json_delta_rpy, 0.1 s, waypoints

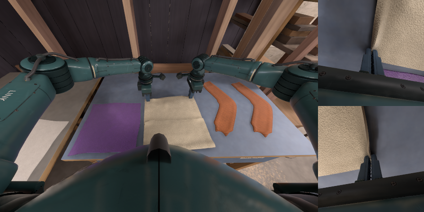R 558 -188 795, 0 -1 -100, 100 8 0, 4. L 534 64 795, -1 0 -100, -100 -8 1, 3. Base. Head 0 50. Camera 105 0 1239, 64 0 -77, 0 -100 0

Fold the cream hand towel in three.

{"right": {"position": {"x": -35.8, "y": -3.7, "z": 45.2}, "rotation": {"roll": -0.2, "pitch": 0.4, "yaw": 0.6}, "grip": 0.00}, "left": {"position": {"x": -36.3, "y": -1.3, "z": 47.8}, "rotation": {"roll": 0.2, "pitch": 0.4, "yaw": -0.1}, "grip": 0.00}, "base": {"forward": 0.2, "left": 0.4, "turn_left": 0.0}}
